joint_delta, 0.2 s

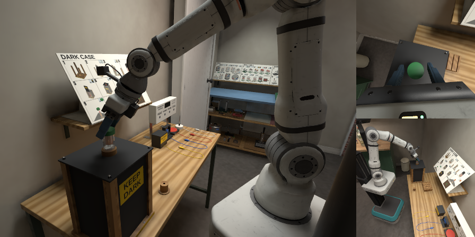R joints -45 6 118 2 25 -2, 429 371 366, 36 37 -86, 71 -70 -1, 57. Torso joints 508. Base. Camera -82 526 586, 73 -60 -34, -62 -78 4

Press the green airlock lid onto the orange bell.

R500488501500511500500 B500500500
